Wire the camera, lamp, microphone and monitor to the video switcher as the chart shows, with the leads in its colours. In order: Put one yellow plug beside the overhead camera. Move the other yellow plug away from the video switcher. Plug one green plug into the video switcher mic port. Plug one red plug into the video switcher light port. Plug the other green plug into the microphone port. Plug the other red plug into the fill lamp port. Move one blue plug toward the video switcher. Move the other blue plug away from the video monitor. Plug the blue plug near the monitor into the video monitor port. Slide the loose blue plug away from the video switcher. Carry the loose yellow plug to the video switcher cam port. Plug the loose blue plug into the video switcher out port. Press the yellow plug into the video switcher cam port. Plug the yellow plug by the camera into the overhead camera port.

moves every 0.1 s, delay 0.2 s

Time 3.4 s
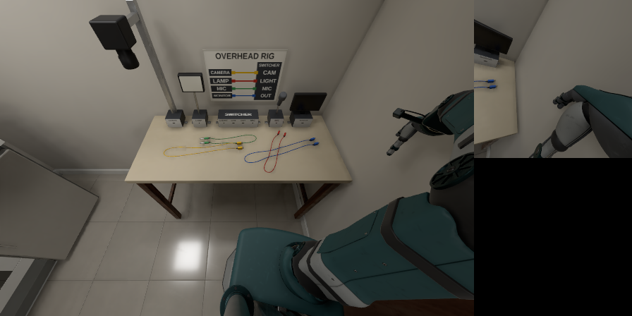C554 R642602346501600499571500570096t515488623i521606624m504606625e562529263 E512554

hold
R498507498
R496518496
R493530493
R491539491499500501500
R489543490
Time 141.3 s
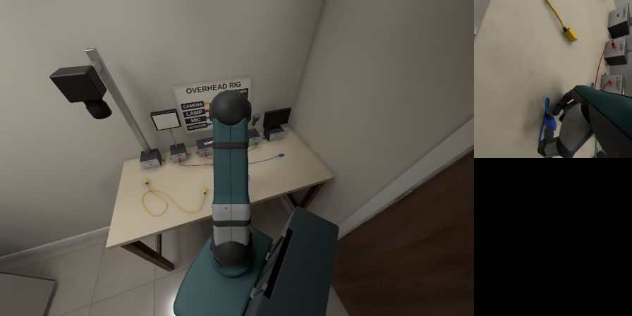C546 R506688384557578524422544544015t517524607i518565608m506543574e500548336 E441547

Rt500504500i500495500
Rt500504500i500495500
Rt500504500i501494500
Rt500504500i501494500
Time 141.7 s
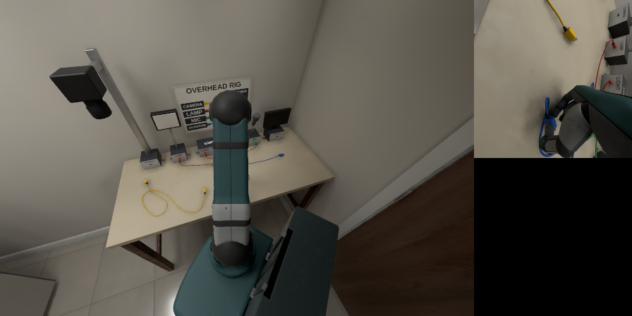C546 R506688384558578524422544544007t517529607i518559608m506543574e500548336 E441547

Rt500504499i501494499
Rt501502498i501496497
Rt501510494i502490492m500500498
Rt502517490i503484487m500500497
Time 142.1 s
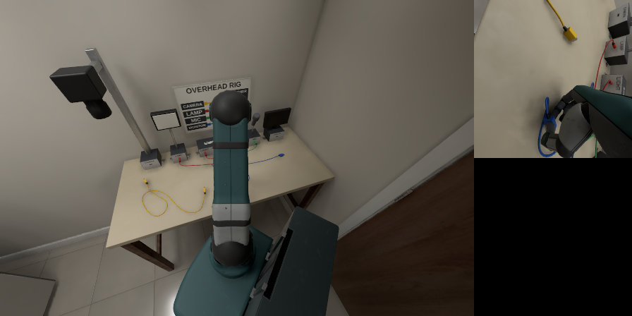C546 R506688384558578525422544544002t517533607i519555609m506543574e500548336 E441547

Rt502518490i504482487
R500499500t502519489i504480486m500500497
R498490500500497499500m500500497
R496482501500494498500m500500497
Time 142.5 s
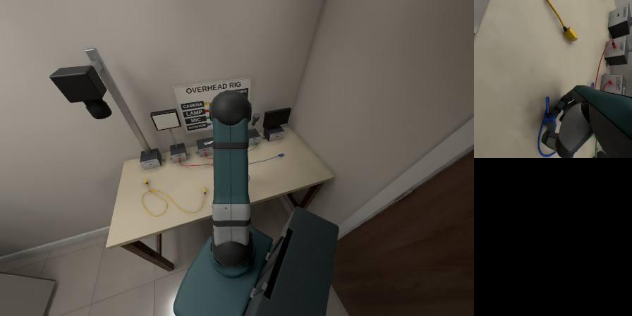C546 R506688384558578525422544544000t518534606i519555609m506543571e500548336 E441547

R492486503499489496500m500500497
R489494505499485494500
R488498507499484494500i505480484m500500497
R488498506499484494500
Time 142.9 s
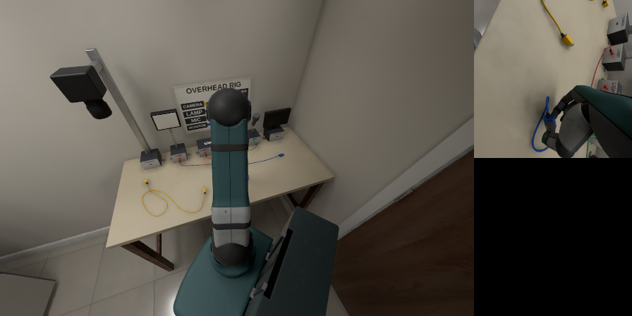C546 R503682385558575531419548534000t518534607i519555609m506543567e498544332 E441547

R488498506499483494500m500500497
R487498506499483494500
R488500507499484494500m500501498
R490501508500487495500
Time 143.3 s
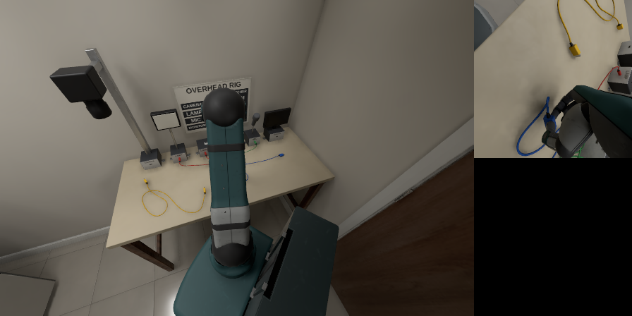C546 R498681388555570544418556513000t518534607i518555609m506543564e496545332 E441547

R493505511500491497500
R496509514500495498500
R498511517
R499511515500500500500
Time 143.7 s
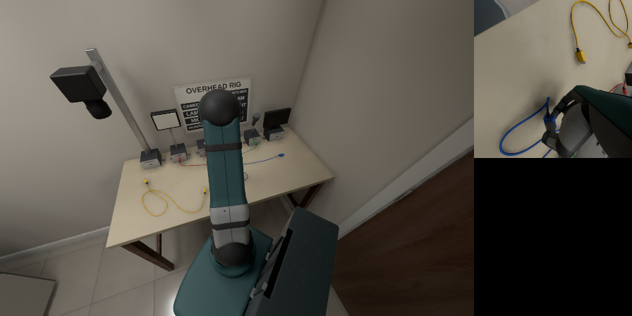C546 R495683392552567553421561499001t518534607i518555609m506544562e494547335 E441547

R500507509
hold
hold
hold
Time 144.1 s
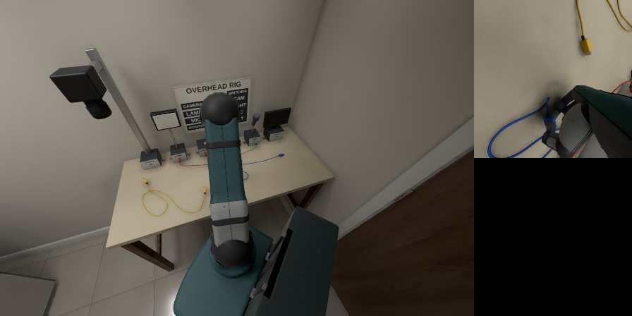C546 R494686397552567553421562499001t518534607i518555609m506544562e494551339 E441547

R500499500t501510495i502489493
Rt500500499i500499500
R499498500t500497500i499502500
R499497500t500495501i497505500
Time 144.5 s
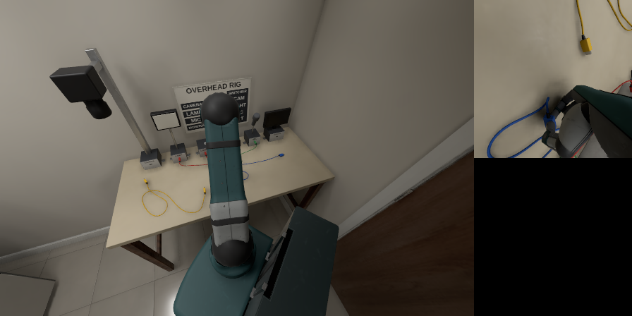C546 R494686397552567554421562499001t518534606i522555609m506544562e494550339 E441547

R498497500t499490500i498512498m500499503
R498497500500499500500t498481503i497523498m500499506
R498496500t497487500i497518498m500500507
R498496499i498510499m500500506
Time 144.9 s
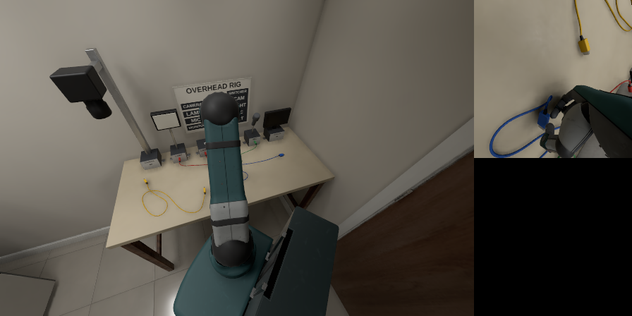C546 R494685398551567554421562499013t517526607i518564609m506544564e493550338 E441547

Rt500500499m500500506
R499499500t501500499
hold
hold
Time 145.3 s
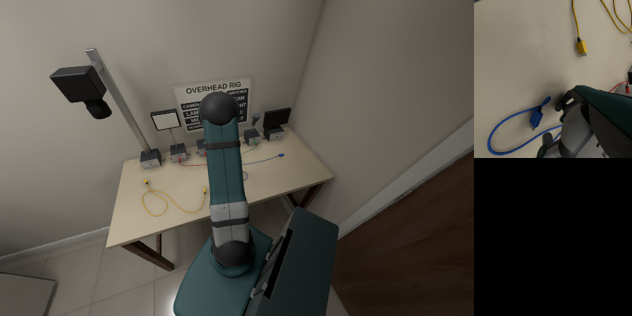C546 R493684397551567554421562498030t515516607i516578607m506543572e493549337 E441547

R501486501t501504499i501495500
R503472502500502500500t500505499i501495499
R511471505500507502500t500503500i500496500
R520478509501513504500t500505499i500495499m500500499
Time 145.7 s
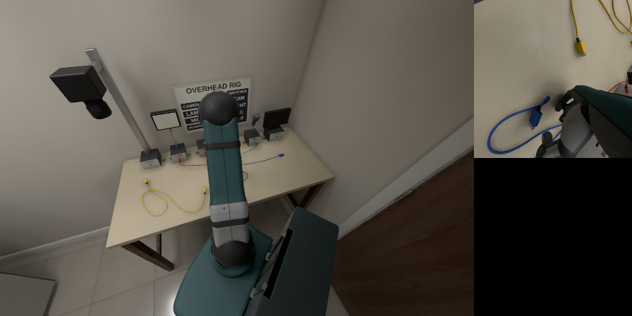C546 R493680398551567554421562498027t516518606i516576607m506543574e494545332 E441547

R525489514502517505500t501511498i502490497m500500497
R527498515502518505500t500501500i500498500m500500501
R528502514502517505500t500496501i499504502
R529502514502517505500m500500502
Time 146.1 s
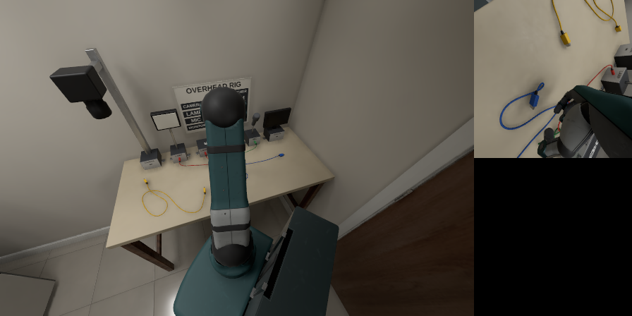C546 R501672402557569544419557515014t517526605i518567605m506543572e498544331 E441547

R529502514503518505500
R529503514503518506500
R530503514503517505500
R530503514503517505500
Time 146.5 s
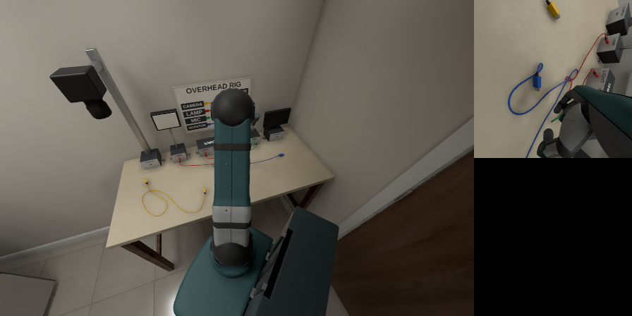C546 R513673408561573531422549538023t516520606i516573608m506543574e504547335 E441547

R530502515504517506500
R530502515504517506500
R531502514504517506500
R531503514504517506500
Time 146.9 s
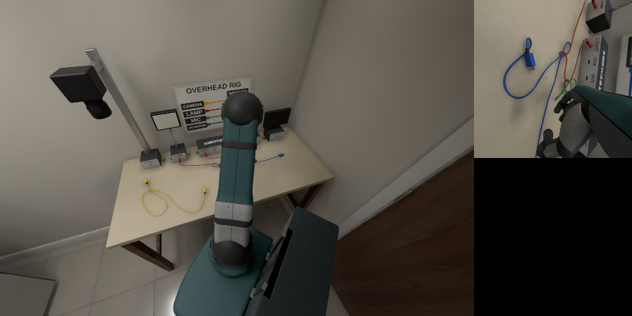C546 R526675414561577518431540560023t516520606i516573608m506543574e509550339 E441547

R531503515504516506500
R532503515504516506500
R532502515505517506500
R532502515505517506500
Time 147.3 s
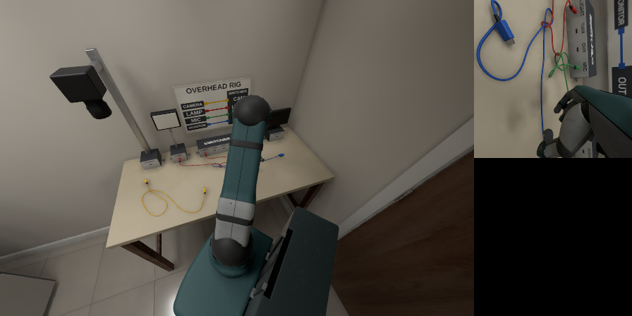C546 R539676420557582507445531577023t516520606i516573608m506543574e515555342 E441547

R533503515505516506500
R533503515506516506500
R533503514506516506500
R533503514506516506500
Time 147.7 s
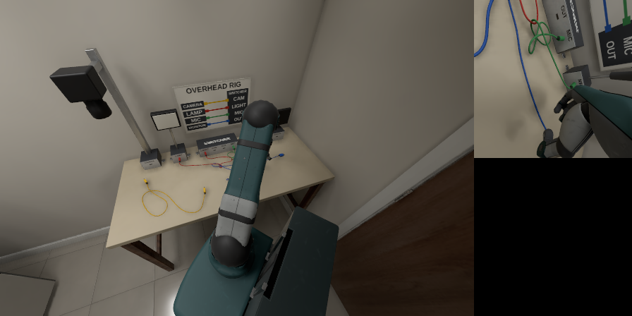C546 R552678427549587499464521591023t516520606i516573608m506543574e522560346 E441547

R534503515506516506500
R535503515506516506500
R535503515507516506500
R534503514507515506500
